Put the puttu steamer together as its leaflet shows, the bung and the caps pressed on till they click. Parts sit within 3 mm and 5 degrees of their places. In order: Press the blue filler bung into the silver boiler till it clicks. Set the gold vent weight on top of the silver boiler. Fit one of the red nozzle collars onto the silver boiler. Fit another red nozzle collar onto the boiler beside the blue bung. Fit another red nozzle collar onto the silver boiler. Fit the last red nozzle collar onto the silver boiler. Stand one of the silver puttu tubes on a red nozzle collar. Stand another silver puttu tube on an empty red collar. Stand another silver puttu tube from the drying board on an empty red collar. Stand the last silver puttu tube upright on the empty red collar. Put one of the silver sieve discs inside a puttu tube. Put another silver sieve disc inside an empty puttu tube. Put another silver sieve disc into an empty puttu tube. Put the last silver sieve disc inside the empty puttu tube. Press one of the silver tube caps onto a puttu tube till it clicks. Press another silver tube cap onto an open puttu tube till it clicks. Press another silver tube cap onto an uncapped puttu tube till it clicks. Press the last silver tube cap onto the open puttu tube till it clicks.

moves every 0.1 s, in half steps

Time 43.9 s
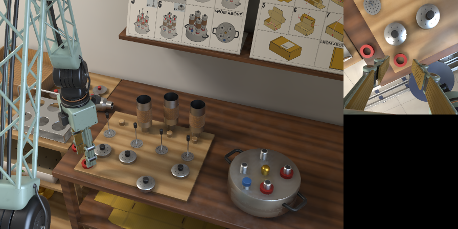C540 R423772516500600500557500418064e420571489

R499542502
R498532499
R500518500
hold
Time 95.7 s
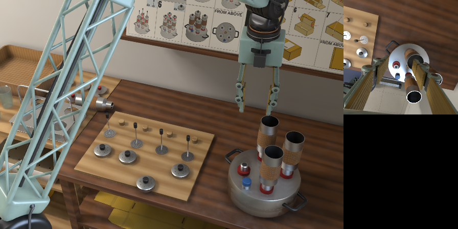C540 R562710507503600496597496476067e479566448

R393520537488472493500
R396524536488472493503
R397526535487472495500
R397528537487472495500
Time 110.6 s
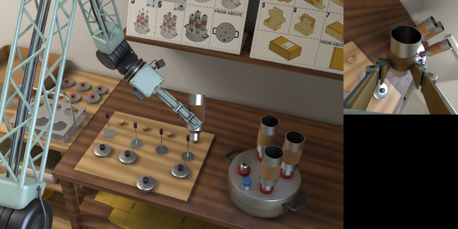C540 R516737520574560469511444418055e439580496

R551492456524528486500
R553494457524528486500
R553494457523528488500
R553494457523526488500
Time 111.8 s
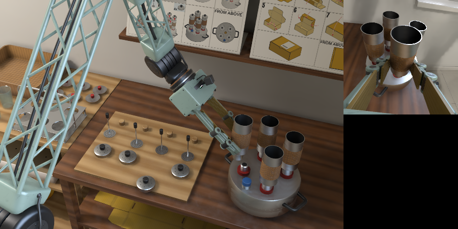C540 R549734492566562459449498414055e464577481

R528516479505506496500
R515512490
hold
R498500499
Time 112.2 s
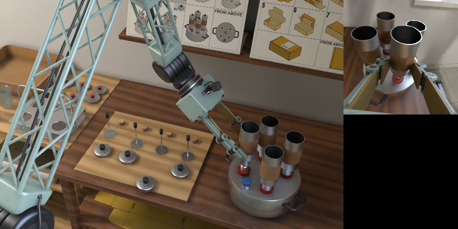C540 R553737490566562458446500416055e468579481

hold
hold
hold
R499508502
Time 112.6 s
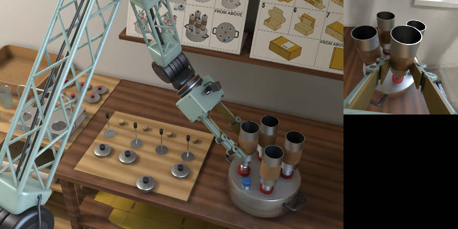C540 R553737490566562459447501415055e468579481

R498518503
R501526503498500499500
R500528500
R500526500
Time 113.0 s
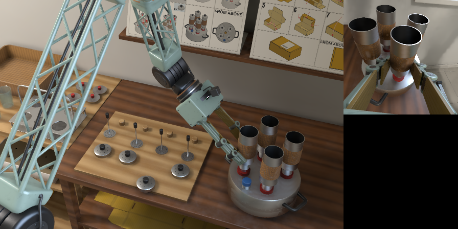C540 R553742490567561458446500416055e470582485

R498520499
R500512500
hold
hold
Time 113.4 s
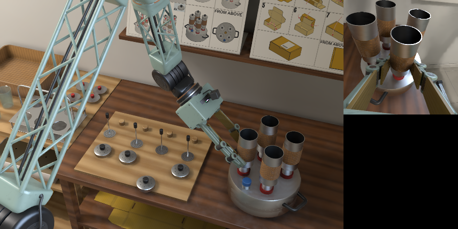C540 R553745490567562458447500415055e471584487

hold
R500500500500500500513
hold
hold
hold
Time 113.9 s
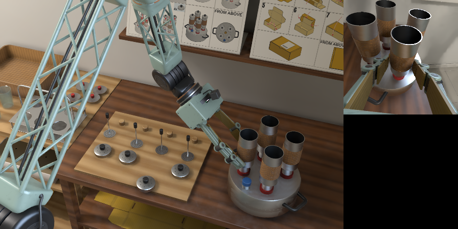C540 R553745490567562458447500415068e471584486

R497498501
R489490507
R478480515
R463466525500498500500
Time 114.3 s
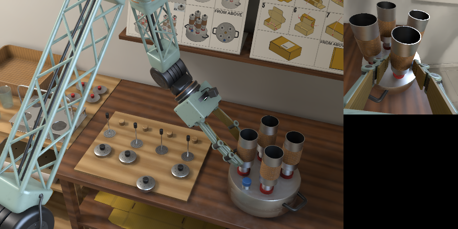C540 R551743491567562458447500415068e469583486

R452456530501498503500
R450458531501496505500
R457468530501492510500
R465482528502484517500
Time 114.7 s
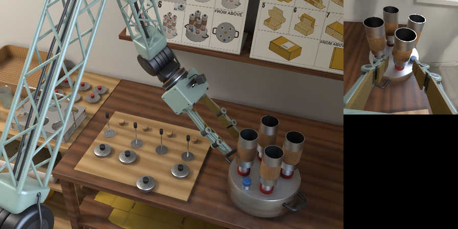C540 R542735497566564461449500414068e459575483

R471490527501480526500
R474496529504476530500
R474500529504474530500
R472498528505474531500
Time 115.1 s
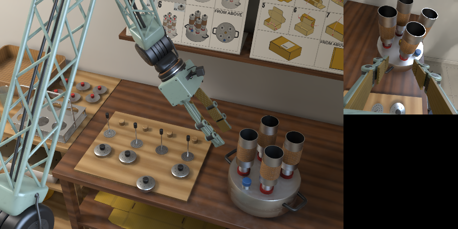C540 R536733503560574471464493407068e455568474

R472500528505474531500
R474502529505474531500
R474504529505474531469
R473506531504474533500
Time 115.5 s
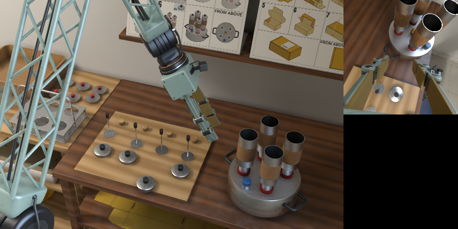C540 R529733509546587483486489402067e454563465

R471506530504474533500
R471508530505474531500
R471510530505476531500
R474514529505476531500
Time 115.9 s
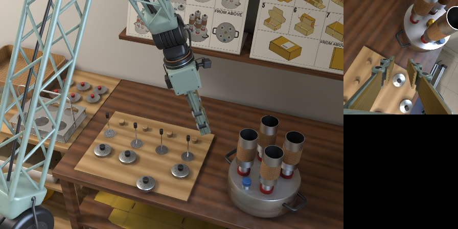C540 R523735515530595492506489401037e456562461

R473516531505474531500
R472516528505474531500
R473518526505474531500
R475530527506480526500
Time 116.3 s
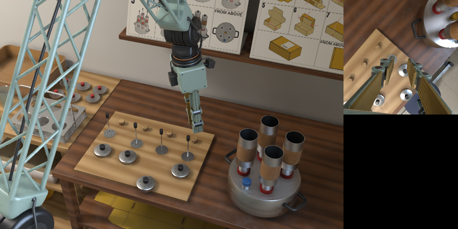C540 R517738521511599497526494404037e461564462

R476540525505486519500
R481542521504490514500
R488536514502494508500
R494522506
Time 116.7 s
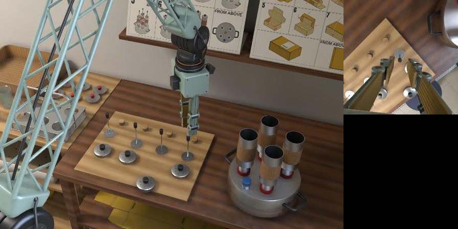C540 R513746525501600499534499406037e467569468

hold
hold
hold
hold
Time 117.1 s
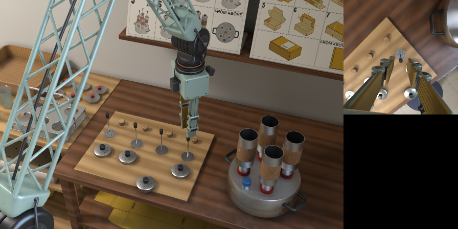C540 R512747525500600500534500406037e467570468

hold
R500512500
R498522499502500501500
R498528499
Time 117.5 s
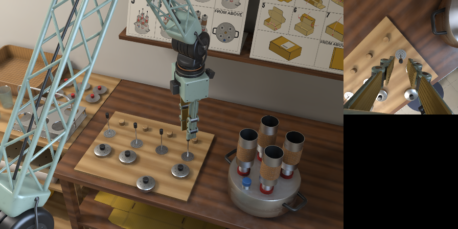C540 R512749525500600500534500406037e468571469

R498522499
R499520502
R500518500
R500510500
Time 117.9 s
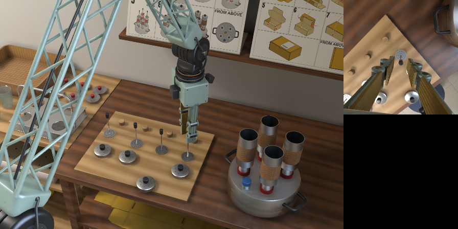C540 R512754525500600500534500406037e470573471

R500504500
hold
R500500500500498500463
hold
R500500500500500500500
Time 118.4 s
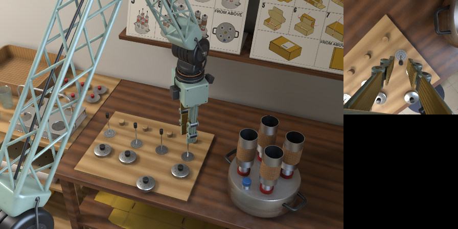C540 R512754525500600500535500406037e470573471

hold
hold
hold
hold
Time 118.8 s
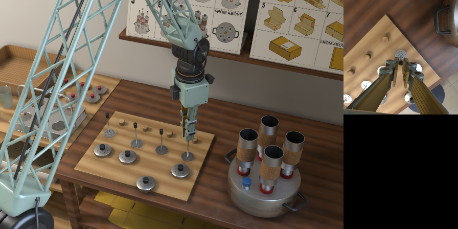C540 R512754525500600500534500406011e470573471

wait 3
R500484500
R503464499
R517434491500498500500
R532414484500494500500
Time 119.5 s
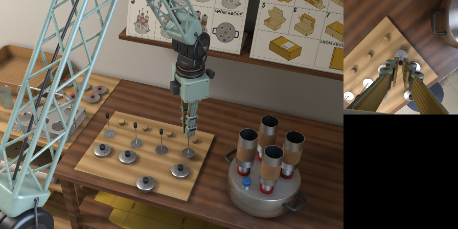C540 R513747524501600501535500406011e468570467

R547404474499488502500
R557406470499482502500
R562408469497480501500
R563408467498480499500
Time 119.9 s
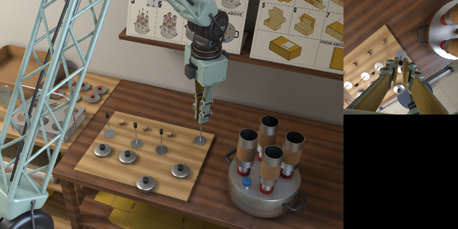C540 R524727519499600501545502411011e466563455

R563410467498482499500
R563410467498482499500
R565412468498482499500
R566412466498482499500
